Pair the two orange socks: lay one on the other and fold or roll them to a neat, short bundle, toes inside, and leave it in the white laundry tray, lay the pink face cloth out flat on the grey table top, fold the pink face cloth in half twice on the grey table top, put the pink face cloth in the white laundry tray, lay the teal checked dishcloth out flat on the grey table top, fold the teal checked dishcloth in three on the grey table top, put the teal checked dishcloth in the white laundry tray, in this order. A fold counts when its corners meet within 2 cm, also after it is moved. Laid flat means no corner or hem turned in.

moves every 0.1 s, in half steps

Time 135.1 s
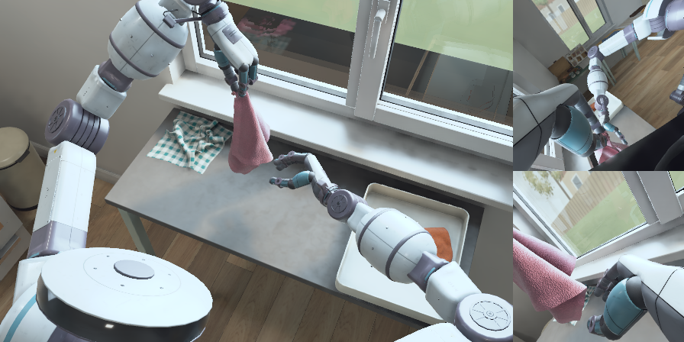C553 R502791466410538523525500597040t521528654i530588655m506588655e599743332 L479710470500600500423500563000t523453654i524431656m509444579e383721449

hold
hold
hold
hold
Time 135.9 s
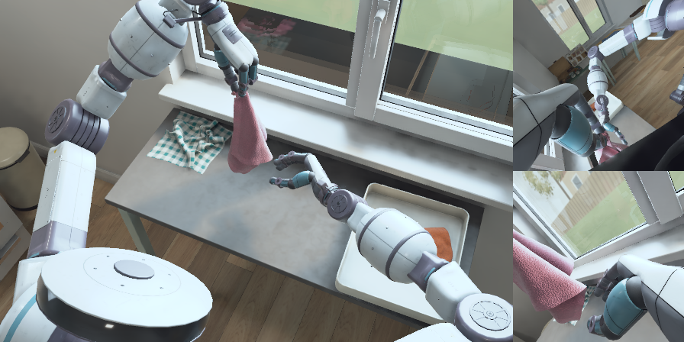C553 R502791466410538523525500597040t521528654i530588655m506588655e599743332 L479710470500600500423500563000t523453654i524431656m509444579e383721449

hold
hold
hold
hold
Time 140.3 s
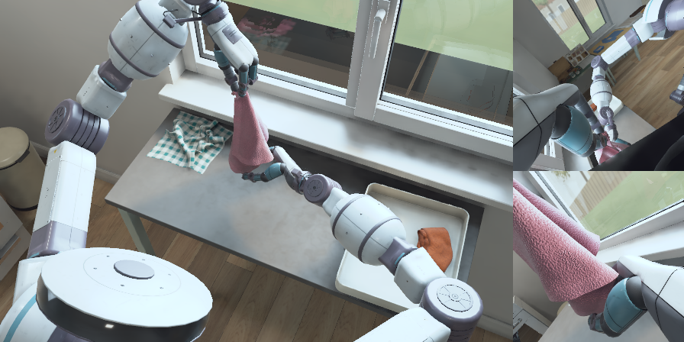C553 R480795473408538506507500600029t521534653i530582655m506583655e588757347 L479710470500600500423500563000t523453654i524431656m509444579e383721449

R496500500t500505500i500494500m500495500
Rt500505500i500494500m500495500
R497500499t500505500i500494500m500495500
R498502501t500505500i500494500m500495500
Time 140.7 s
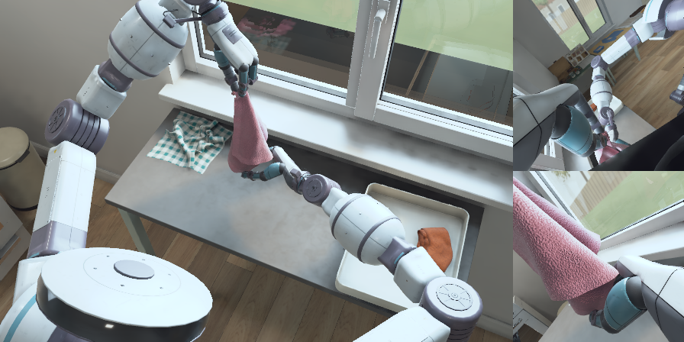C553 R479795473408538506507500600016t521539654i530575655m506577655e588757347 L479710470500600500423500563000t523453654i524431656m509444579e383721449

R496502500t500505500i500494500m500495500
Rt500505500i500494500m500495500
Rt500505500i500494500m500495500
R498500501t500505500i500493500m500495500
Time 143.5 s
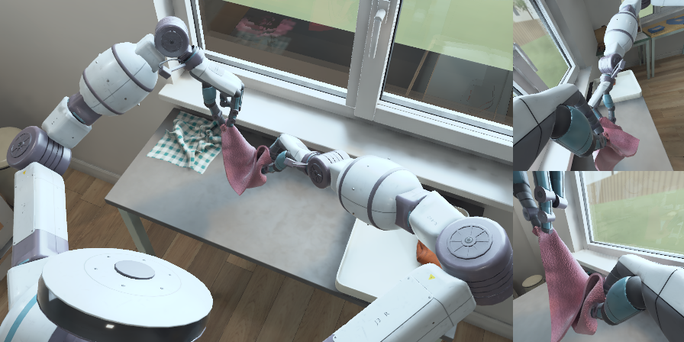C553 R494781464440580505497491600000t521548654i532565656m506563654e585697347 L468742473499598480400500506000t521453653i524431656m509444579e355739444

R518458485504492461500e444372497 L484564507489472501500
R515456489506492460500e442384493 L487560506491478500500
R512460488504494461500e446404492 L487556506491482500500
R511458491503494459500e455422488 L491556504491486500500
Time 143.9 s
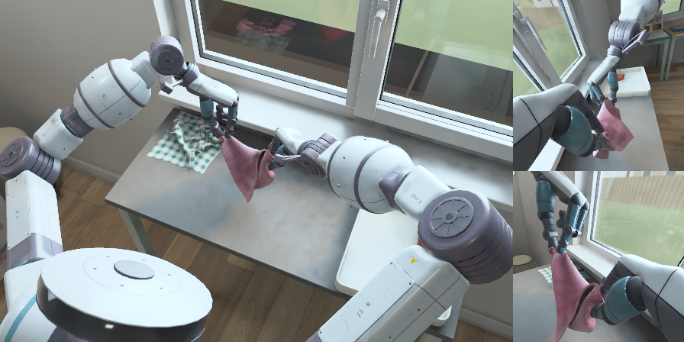C553 R499773461463593507489489599000t521548654i532565656m506563654e574673345 L465754474502596473400500490000t521453653i524431656m509444579e347744440

R509458491503494459500e475452485 L491554504492486497500
R507458492506494460500e493478485 L491552504492488497500
R509460491506494460500e503492488 L491554504491486500500
R507458492504494461500e505498491 L495552504491486500500
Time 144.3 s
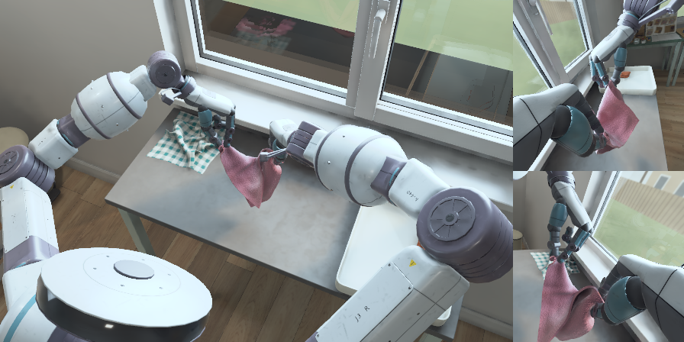C553 R502765460490599510482489598000t521548654i532565656m506563654e572666342 L464765475506594468402500481000t521453653i524431656m509444579e342749438

R506458493504494461500e503502497 L498554501492486497500
R505458496504494461500e498498501 L500552500492488497500
R502456499504494461500e491492504 L505550498492488497500
R501456502504494461500e490496511 L513546494492488497500
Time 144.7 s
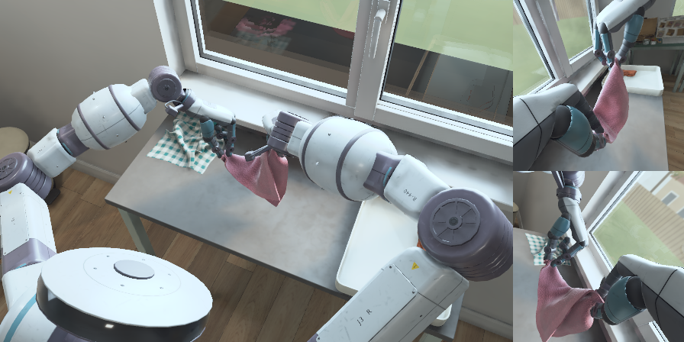C553 R504756460517598513475491596000t521548654i532565656m505563654e571666342 L465776474511592463404500472000t521453653i524431656m509444579e338754435

R501458502504494461500e493504514 L516546493492488497500
R500454504507494462500e493508519 L523540492492488497500
R499452507507494462500e493512523 L527542488492488497500
R498450510506494460500e491514528 L531540486492488497500
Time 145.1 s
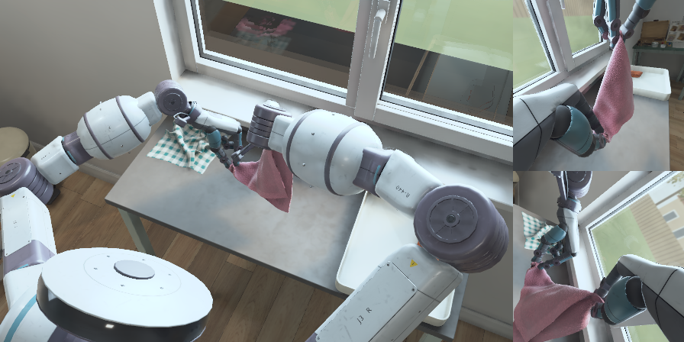C553 R505746461542589519469494595000t521548654i532565656m505563654e570668345 L470784472516590459407500464000t520453653i524431656m509444579e338758434

R498452510504494461500e488516532 L529542487491488495500
R498454510505496463500e486510528 L527540488491488495500
R499460507505496467500e485506525 L523538487492490497500
R500474504503498477500e490502516 L516520491495494498500
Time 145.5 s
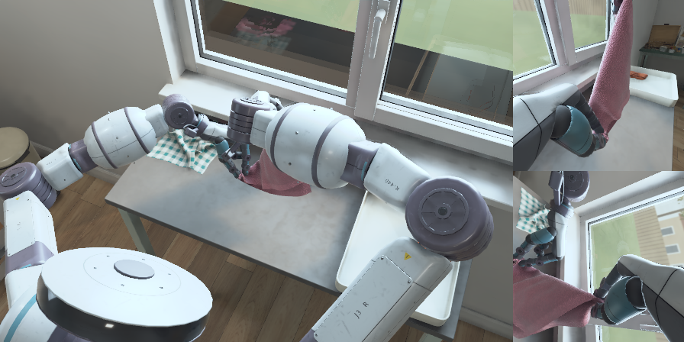C553 R506736463561576523465499594000t521548654i532565656m505563654e568670351 L475792469521587455410499457000t520453653i524431656m509444579e339762434

Re494500507 L507508497
hold
hold
R500498500e504506500 L497500499
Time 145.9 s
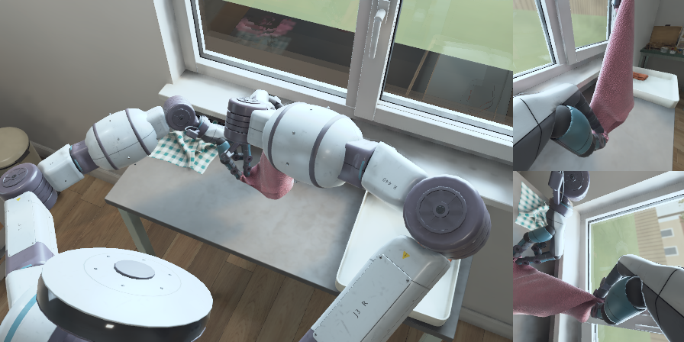C553 R506736463563574523465500594000t521548654i532565656m505563654e567670352 L476792469521586454410500457000t520453653i524431656m509444579e340763433

R498496501e512514501 L494500501t502490496i502513495m500501503
R500494500e512518503 L492500501t502504499i500497498m500500507
R500494500e511522506 L492500501t501515500i498483500m500501512
R500492500e511522506 L494500501t501517501i498483500m500501511
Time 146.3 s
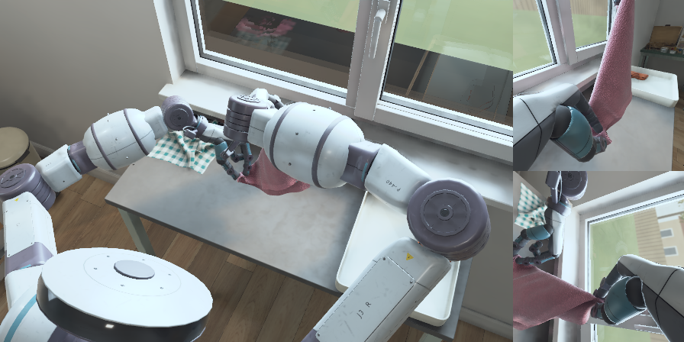C553 R506734463563574523465500594000t521548654i532565656m505563654e569673353 L474792469521586455410500457007t521461653i523422655m509445588e339763433

R500494500e511522506 L494500501i498487500
Re510520507 L492498501t500505500i500496499
Re510522507 L492500501
R498502501 L492500501
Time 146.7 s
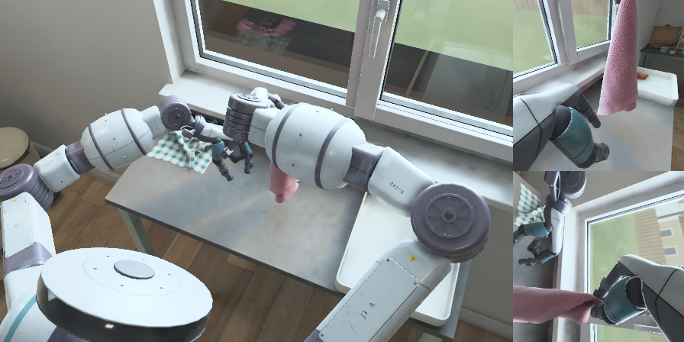C553 R506734463563574523465500594000t521548654i532565656m505563654e571678354 L473792470521586455410500457019t521469653i523414654m509446593e337762432

R498506501 L492500501i500501500
R498512501 L480498505495496498500
R499522498 L464496508490494493500
R499538498 L445494514485492491500e455496474
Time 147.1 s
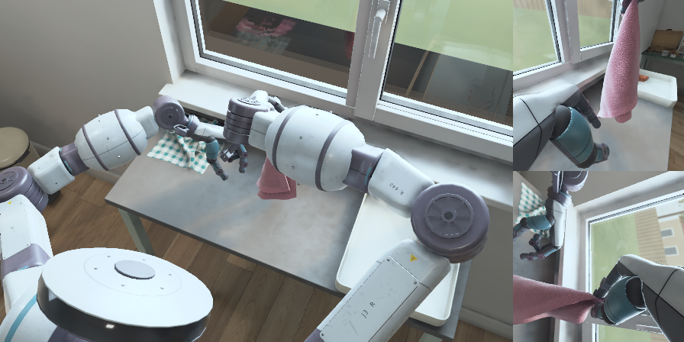C553 R506737463563574523465500594000t521548654i532565656m505563654e571680355 L468791471525584452411500455018t521469653i523415654m509446593e334763431

R500552500 L433492517480490489500e449494470
R500556500 L435494516480490489500
R500550500 L446498511482492490500
R500528500 L468496508490496493500
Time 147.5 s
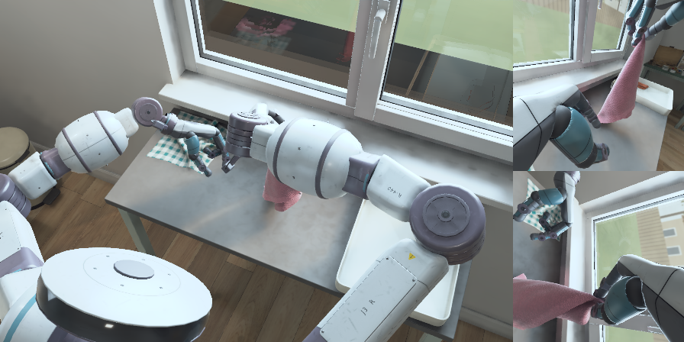C553 R506747463563574523465500594000t521548654i532565656m505563654e572685357 L456790473534575443414500449018t521469653i523415654m509446593e325762425

R500510500
hold
hold
hold
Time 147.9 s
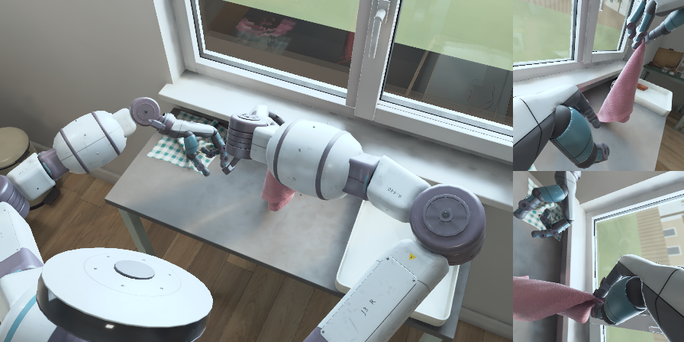C553 R506748463563574523465500594000t521548654i532565656m505563654e572685358 L455790473534575443414501449018t521469653i523415654m509446593e324762424

hold
hold
hold
hold
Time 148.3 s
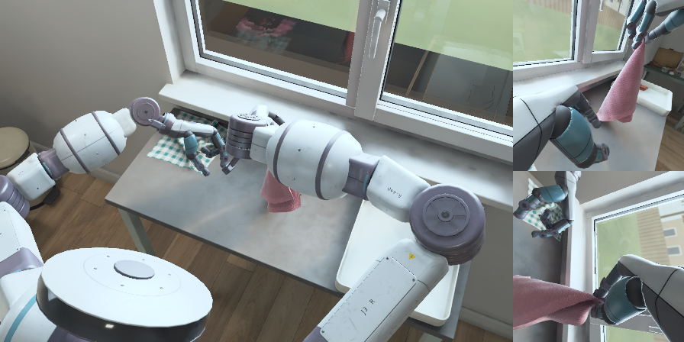C553 R506748463563574523465500594000t521548654i532565656m505563654e572685358 L455790473534575443414500449018t521469653i523415654m509446593e324762424

hold
hold
hold
hold
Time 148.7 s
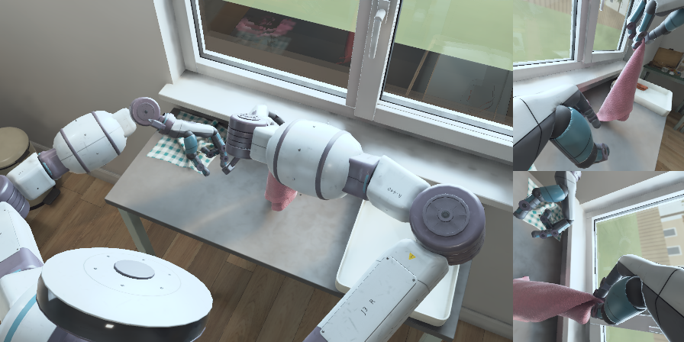C553 R506748463563574523465500594000t521548654i532565656m505563654e572685358 L455790473534575443414500449018t521469653i523415654m509446593e324762424

hold
hold
hold
hold
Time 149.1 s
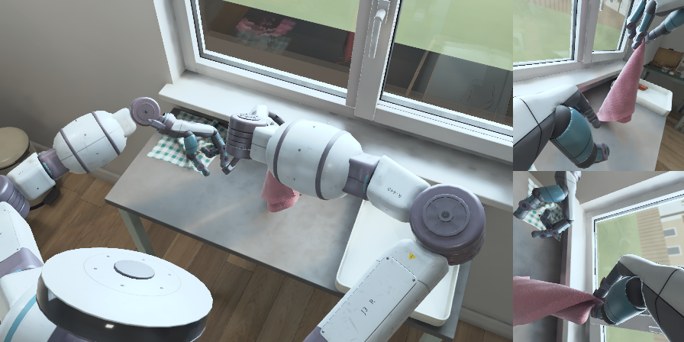C553 R506748463563574523465500594000t521548654i532565656m505563654e572685358 L455790473534575443414500449018t521469653i523415654m509446593e324762424

hold
hold
hold
hold
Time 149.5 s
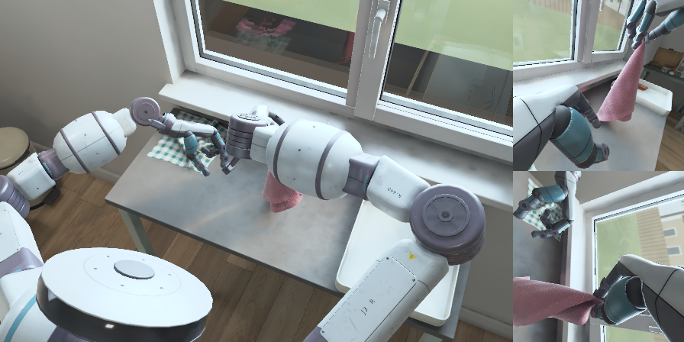C553 R506748463563574523465500594000t521548654i532565656m505563654e572685358 L455790473534575443414500449018t521469653i523415654m509446593e324762424

hold
hold
hold
hold
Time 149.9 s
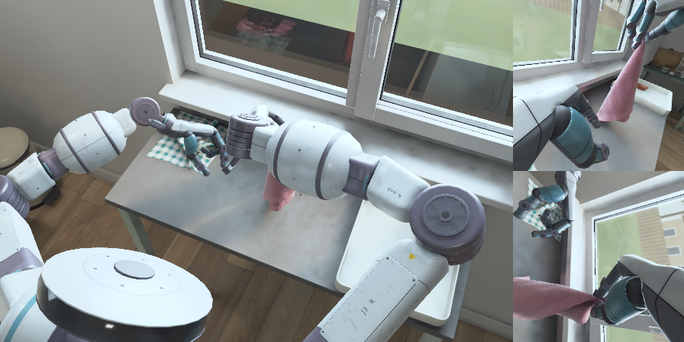C553 R506748463563574523465500594000t521548654i532565656m505563654e572685358 L455790473534575443414500449018t521469653i523415654m509446593e324762424

hold
hold
hold
hold
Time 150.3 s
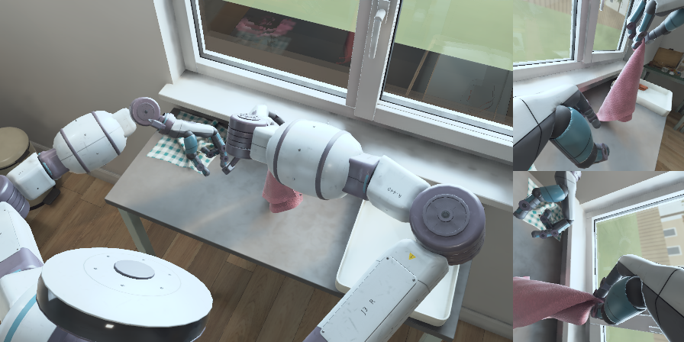C553 R506748463563574523465500594000t521548654i532565656m505563654e572685358 L455790473534575443414500449018t521469653i523415654m509446593e324762424

hold
hold
hold
hold
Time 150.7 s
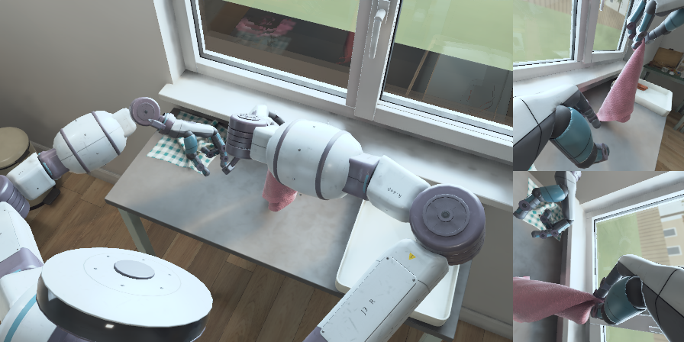C553 R506748463563574523465500594000t521548654i532565656m505563654e572685358 L455790473534575443414500449018t521469653i523415654m509446593e324762424

hold
hold
hold
hold
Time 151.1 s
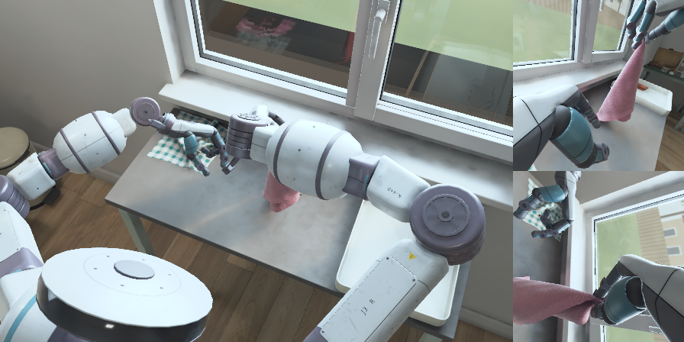C553 R506748463563574523465500594000t521548654i532565656m505563654e572685358 L455790473534575443414500449018t521469653i523415654m509446593e324762424

hold
hold
hold
hold
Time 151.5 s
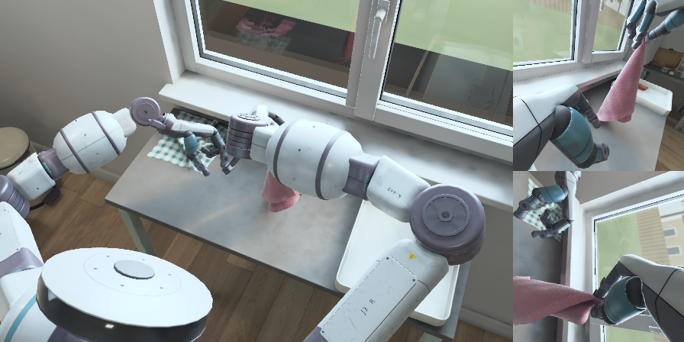C553 R506748463563574523465500594000t521548654i532565656m505563654e572685358 L455790473534575443414500449018t521469653i523415654m509446593e324762424

hold
hold
hold
hold
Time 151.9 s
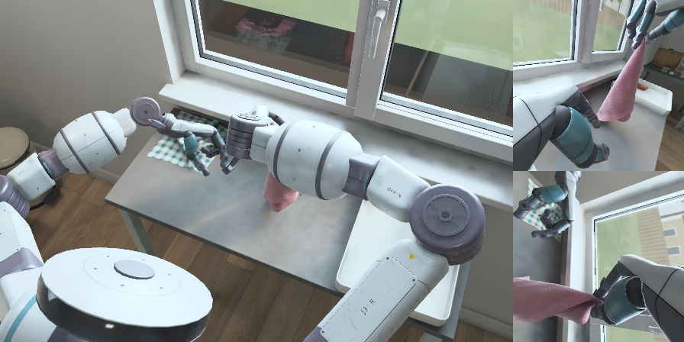C553 R506748463563574523465500594000t521548654i532565656m505563654e572685358 L455790473534575443414500449018t521469653i523415654m509446593e324762424

hold
hold
hold
hold
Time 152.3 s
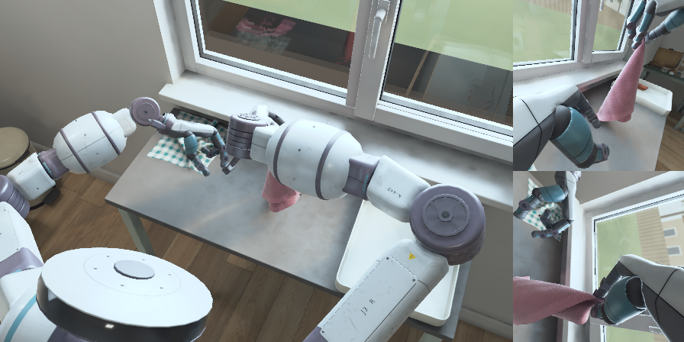C553 R506748463563574523465500594000t521548654i532565656m505563654e572685358 L455790473534575443414500449018t521469653i523415654m509446593e324762424

hold
hold
hold
hold
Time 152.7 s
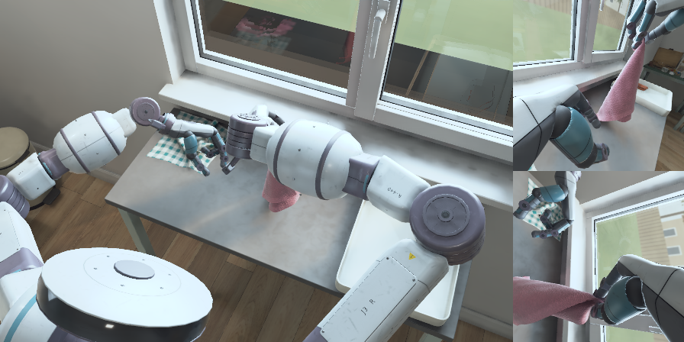C553 R506748463563574523465500594000t521548654i532565656m505563654e572685358 L455790473534575443414500449018t521469653i523415654m509446593e324762424

hold
hold
hold
hold
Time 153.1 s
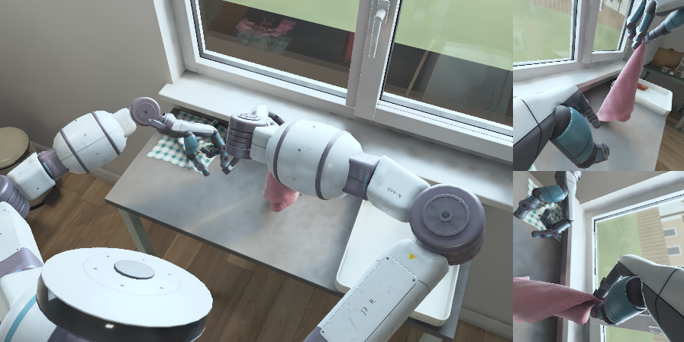C553 R506748463563574523465500594000t521548654i532565656m505563654e572685358 L455790473534575443414500449018t521469653i523415654m509446593e324762424

hold
hold
hold
hold
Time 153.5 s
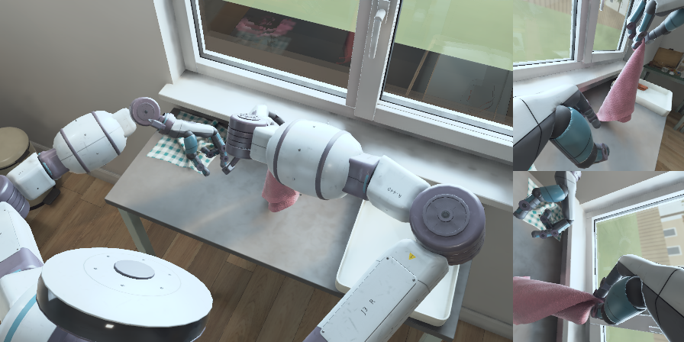C553 R506748463563574523465500594000t521548654i532565656m505563654e572685358 L455790473534575443414500449018t521469653i523415654m509446593e324762424

hold
hold
hold
hold
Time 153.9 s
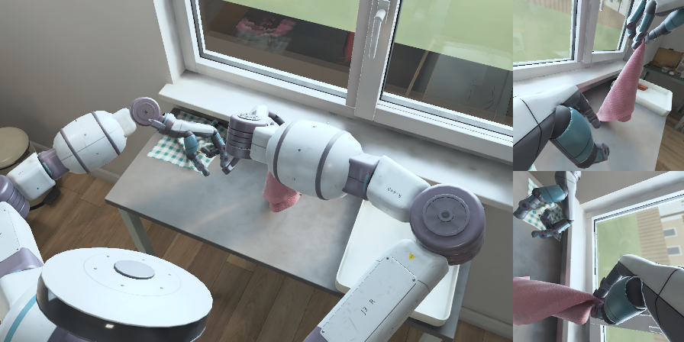C553 R506748463563574523465500594000t521548654i532565656m505563654e572685358 L455790473534575443414500449018t521469653i523415654m509446593e324762424

hold
hold
hold
hold
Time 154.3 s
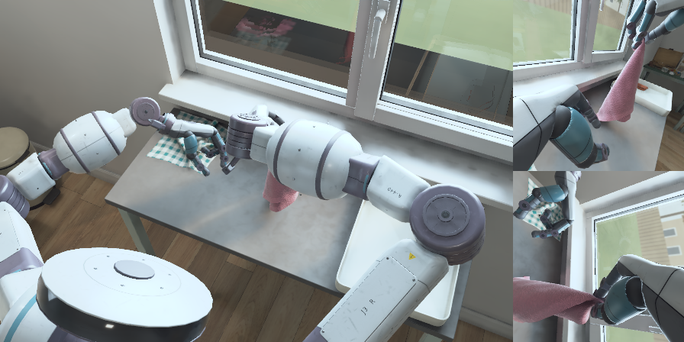C553 R506748463563574523465500594000t521548654i532565656m505563654e572685358 L455790473534575443414500449018t521469653i523415654m509446593e324762424

hold
hold
hold
hold
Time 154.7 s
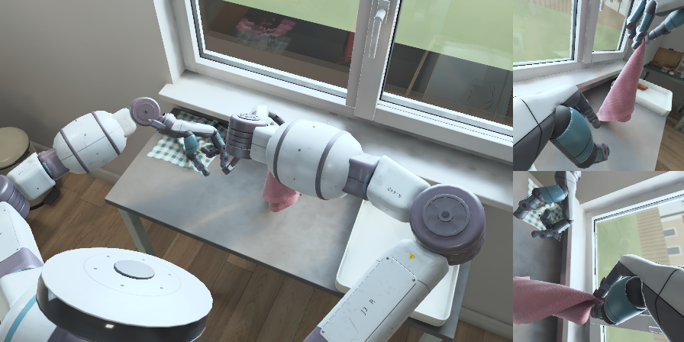C553 R506748463563574523465500594000t521548654i532565656m505563654e572685358 L455790473534575443414500449018t521469653i523415654m509446593e324762424

hold
hold
hold
R502488495500484500500
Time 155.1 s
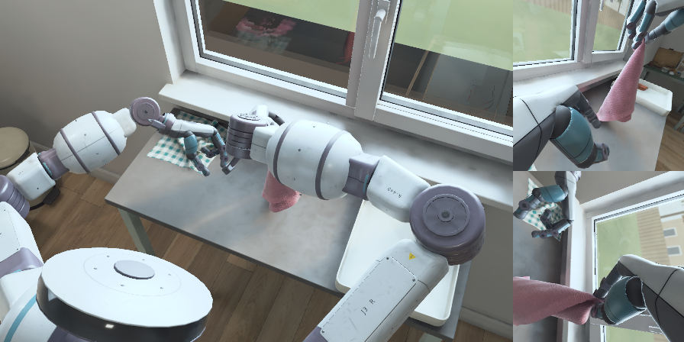C553 R506748463563574524465500594000t521548654i532565656m505563654e572685358 L455790473534575443414500449018t521469653i523415654m509446593e324762424

R504474489500468500500e538498452
R509466485500462500500e544500443
R509466485500460500500e542504443
R506470489500460500500e540510447
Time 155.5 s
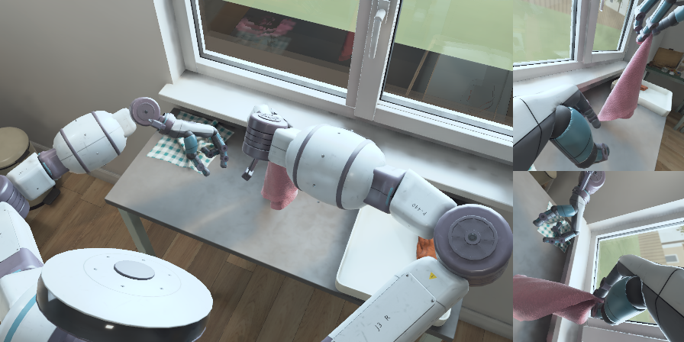C553 R507741461555574539441500581000t521548654i532565656m505563654e580686348 L456789473534575443414501449018t521469653i523415654m509446593e324762424

R507472490501460502500e539510445
R507476490499460503500
R507478490499460503500
R507482492500460500500
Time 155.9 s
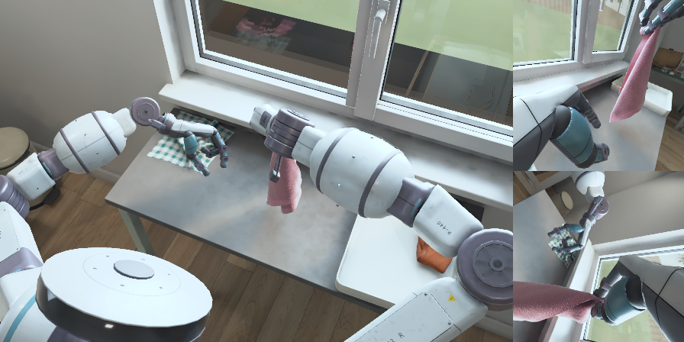C553 R507737460541574553421500561000t521548654i532565656m505563654e587688338 L455790473534575443414501449018t521469653i523415654m509446593e324762424

R506486493500460500500
R504490494500462500500e523518468
R504492494499462503500e518520476
R505492496499460503500e519530483
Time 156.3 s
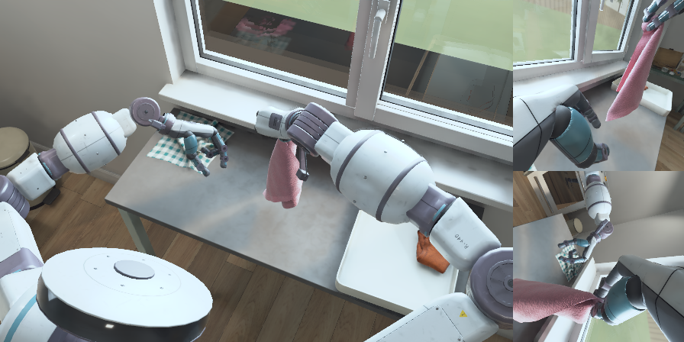C553 R507735459526574562407500538000t521548654i532565656m505563654e592692332 L455790473534575443414501449018t521469653i523415654m509446593e324762424

R505492496500460500500e519538489
R505498498500460500500e517548499
R505496498500462500500
R505498498498462501500
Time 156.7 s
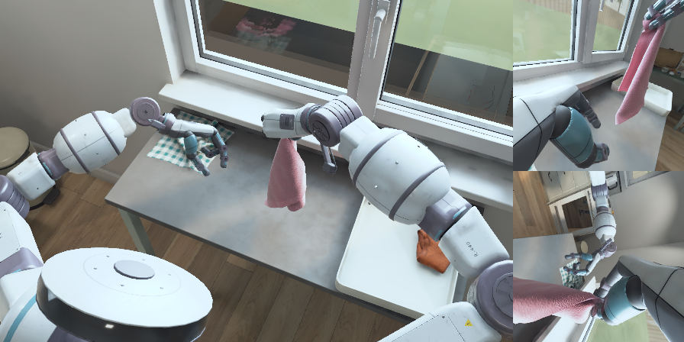C553 R507734458508574567401500511000t521549654i532565656m505563654e595701331 L455790473534575443414500449018t521469653i523415654m509446593e324762424

R503500497500460500500
R504500498500460500500e501544522
R504500498500460500500
R504498498498460501500
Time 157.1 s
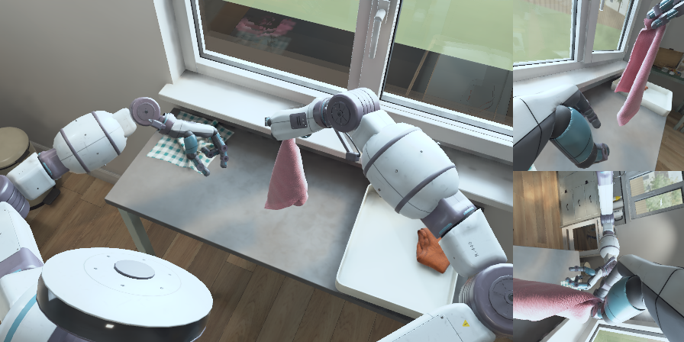C553 R507733457488574566401500483000t521549654i532565656m505563654e596710334 L455790473534575443414500449018t521469653i523415654m509446593e324762424

R502502499497460499500
R503502501499462498500e487524534
R503502501500462500500
R502502499500460500500
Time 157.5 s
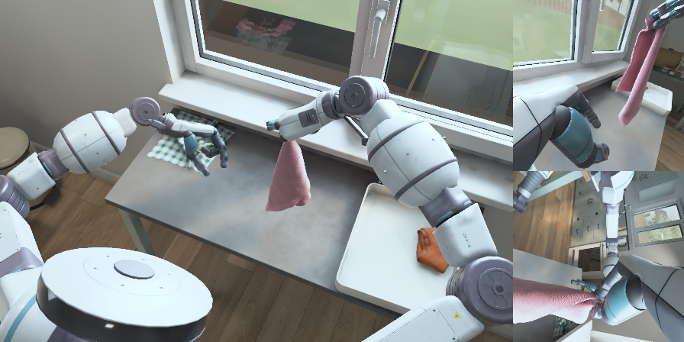C553 R507733457471574561410500457000t521549654i532565656m505563654e594717341 L455790473534575443414500449018t521469653i523415654m509446593e324762424

R503504501499460498500
R503506501499462498500e475510547
R503508503499462498500
R503512501499462498500
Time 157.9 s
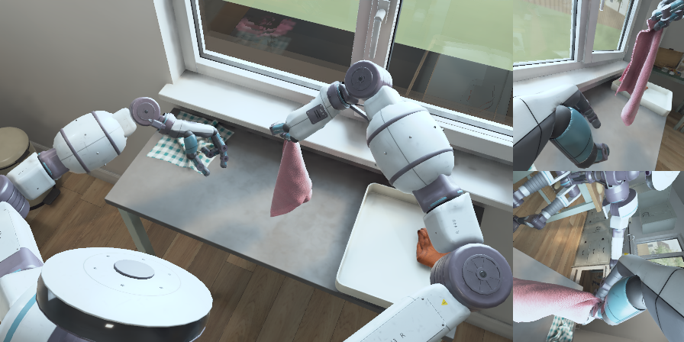C553 R507734456455574551425500434000t521549654i532565656m505563654e589720349 L455790473534575443414500449018t521469653i523415654m509446593e324762424

R501518502499462498500e471510546
R502526504499468498500e473506541
R502534504499474498500e480510529
R501536502499482498500
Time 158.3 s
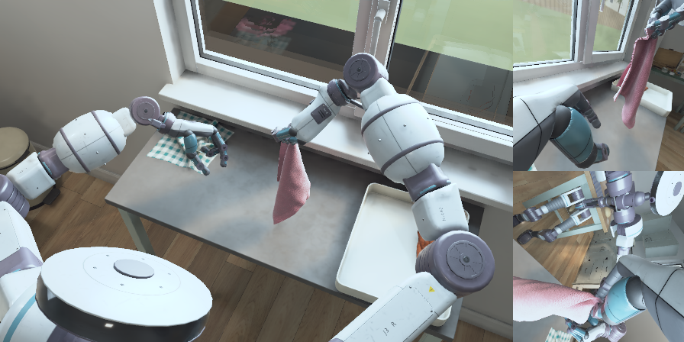C553 R507740456445574540441500419000t521549654i532565656m505563654e584723357 L455790473534575443414501449018t521469653i523415654m509446593e324762424

R502538499499490498500 L499504498498500501500
R498518501499494498500
R500508500
hold
